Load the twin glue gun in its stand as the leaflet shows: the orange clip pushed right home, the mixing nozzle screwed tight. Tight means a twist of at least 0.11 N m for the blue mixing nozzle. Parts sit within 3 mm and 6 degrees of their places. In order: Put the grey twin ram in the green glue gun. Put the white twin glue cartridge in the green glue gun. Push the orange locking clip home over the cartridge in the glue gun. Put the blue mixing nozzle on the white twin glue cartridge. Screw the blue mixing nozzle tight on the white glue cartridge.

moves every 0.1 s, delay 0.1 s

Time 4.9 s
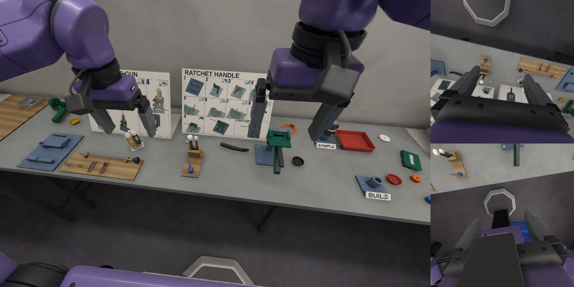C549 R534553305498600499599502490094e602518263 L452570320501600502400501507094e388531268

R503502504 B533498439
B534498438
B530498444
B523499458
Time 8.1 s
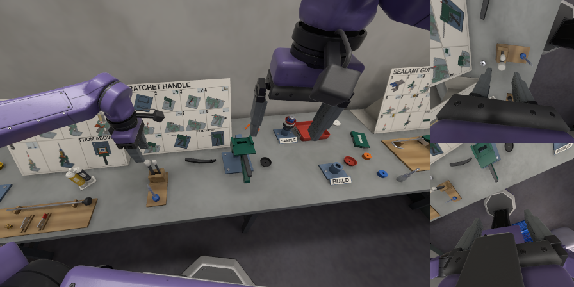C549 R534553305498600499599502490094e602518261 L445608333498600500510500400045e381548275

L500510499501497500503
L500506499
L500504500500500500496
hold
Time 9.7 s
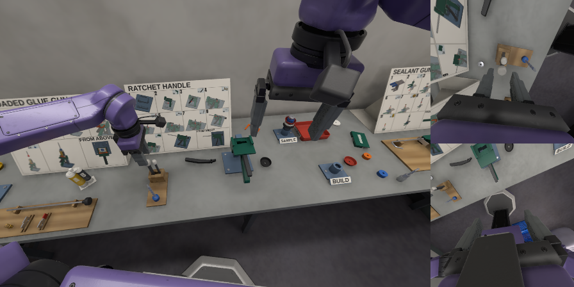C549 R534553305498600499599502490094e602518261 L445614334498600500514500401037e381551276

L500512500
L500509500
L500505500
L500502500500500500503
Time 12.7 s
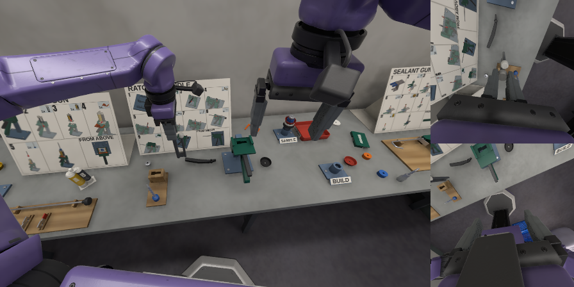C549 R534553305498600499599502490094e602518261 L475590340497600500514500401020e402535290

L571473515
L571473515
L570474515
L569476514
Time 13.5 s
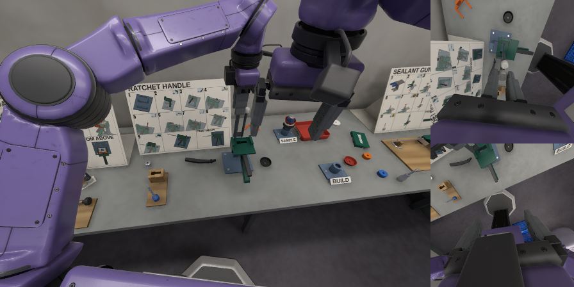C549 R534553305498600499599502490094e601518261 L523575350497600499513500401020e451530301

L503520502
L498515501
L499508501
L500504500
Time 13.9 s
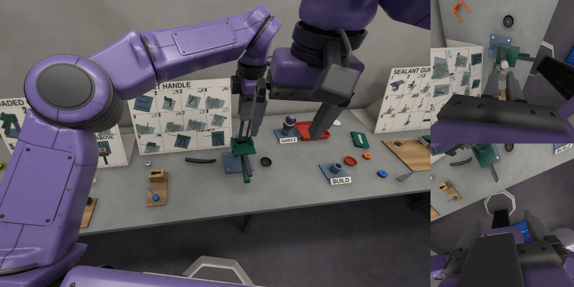C549 R534553305498600499599502490094e602518261 L526582351498600500513500401020e455534303

L500503500
hold
hold
hold
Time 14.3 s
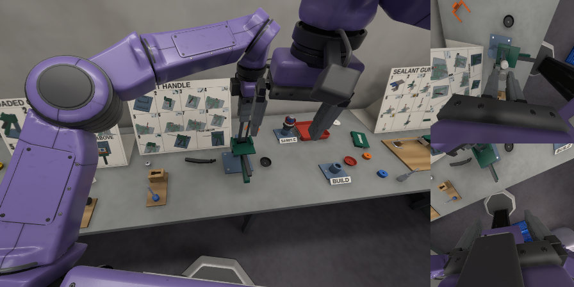C549 R534553305498600499599502490094e602518261 L525583351498600500514500401020e454534303

hold
hold
L500506500500499499500
L500514500
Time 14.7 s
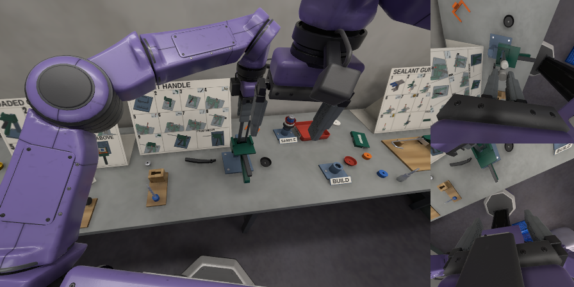C549 R534553305498600499599502490094e602518261 L525583351498600500514500401020e454534303

L500529500
L500540500
L500549500
L500550500
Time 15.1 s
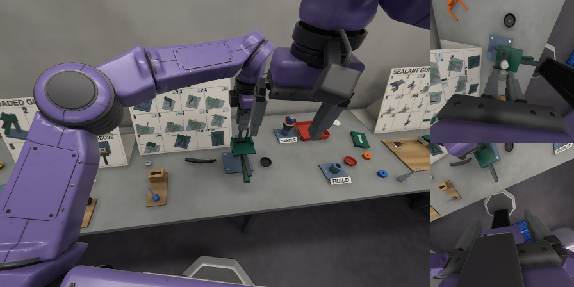C549 R534553305498600499599502490094e602518261 L525597351499600500514500401020e451540307

L499542499
L499531499
L500520500
L500513500
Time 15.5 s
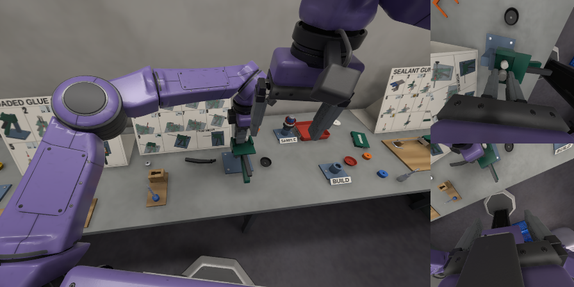C549 R534553305498600499599502490094e602518261 L525609351499600500514500401020e450544309

L500506500
L500502500
hold
hold
L500500500500500500516
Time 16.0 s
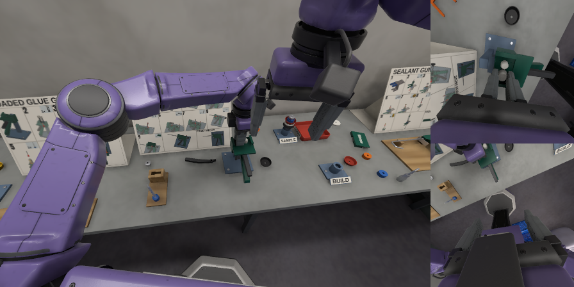C549 R534553305498600499599502490094e602518261 L525611351499600500514500401020e450546310

L500497500
L500486500
L497473500
L480469498500497500500
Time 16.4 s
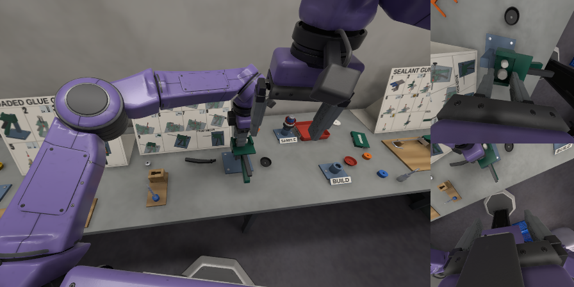C549 R534553305498600499599502490094e602518261 L525608351499600500514500401036e450545310

L459473494500495500503
L439486491500492500500
L428497489500491500500
L424505488500491500500
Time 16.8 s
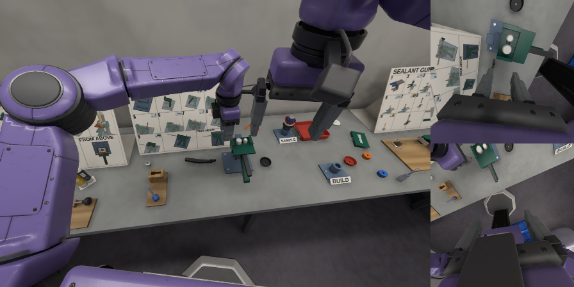C549 R534553305498600499599502490094e602518261 L507600349499600501523501403039e431538306

L424508488499491501503
L425507489499491501500e437501474
L425507488499490501500e440503469
L425507487499490501500
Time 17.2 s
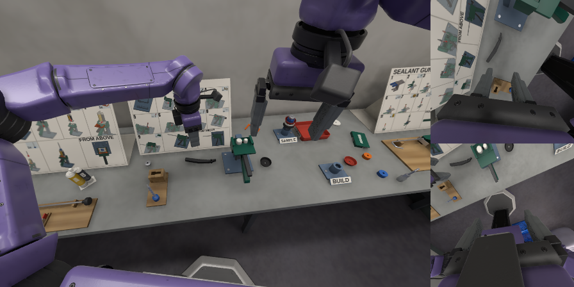C549 R534553305498600499599502490094e602518261 L482603345499600501532501405042e412539300

L425509486499490501503
L425509486499491501500
L425508487499491501500
L424507487499491501500
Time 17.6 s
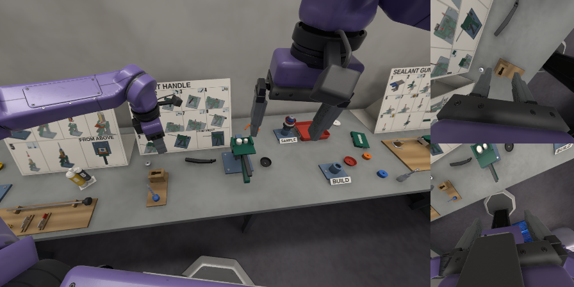C549 R534553305498600499599502490094e602518261 L455605341499600501543501410045e391543286

L423508487499490501504
L422509487499490501500
L422509487499490501500
L423509488499491501500
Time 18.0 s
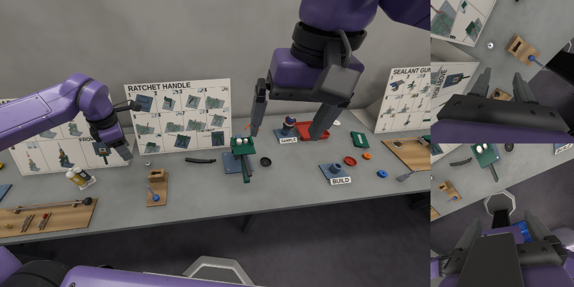C549 R534553305498600499599502490094e602518261 L427608336500600500554500416049e376555269

L424508489499491502503
L424507489499491502500e492552470
L424506487499490502500e497541473
L426506487499490501500e499529475
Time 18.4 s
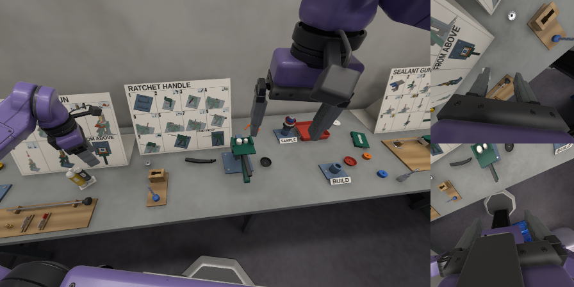C549 R534553305498600499599502490094e602518261 L396611332500600500564500423052e370579252

L432507488499491501500e500519479
L448511491499494502500e501514487
L465514494499496502505
L482514497
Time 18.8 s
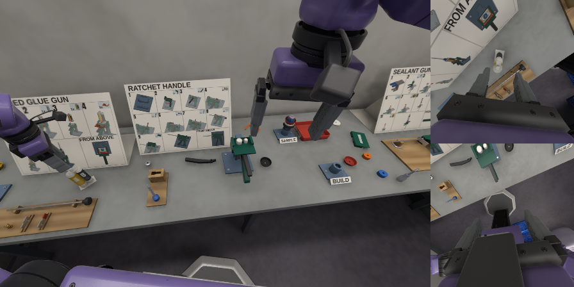C549 R534553305498600499599502490094e602518261 L377614328500600500570500429052e370584247

L493513499
L498509500500499501497
L500506500
L500504500
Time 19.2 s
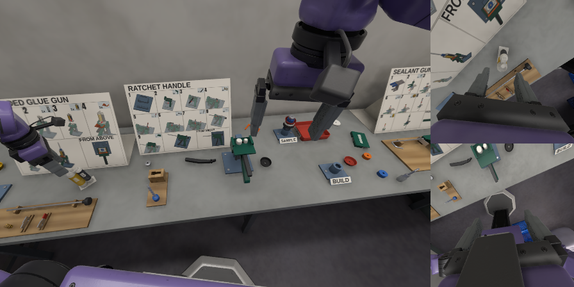C549 R534553305498600499599502490094e602518261 L374618328499600499571500430054e370586245

hold
hold
hold
L500512500500500500496
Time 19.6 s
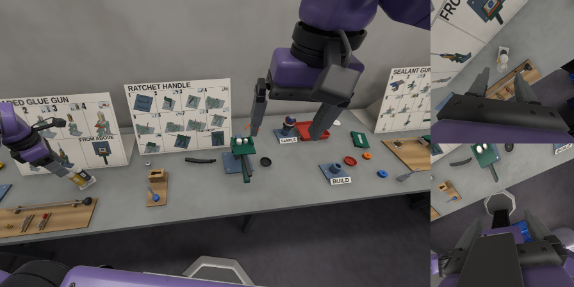C549 R534553305498600499599502490094e602518261 L374619328499600499572500430054e370587245

L500525500500500500493
L500534501
L500532502
L501525501
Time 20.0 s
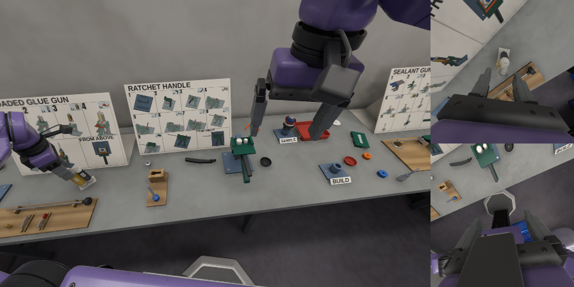C549 R534553305498600499599502490094e602518261 L374627328499600499572500430047e371589244

L501517500
L501509500
L501503500500500500503
hold
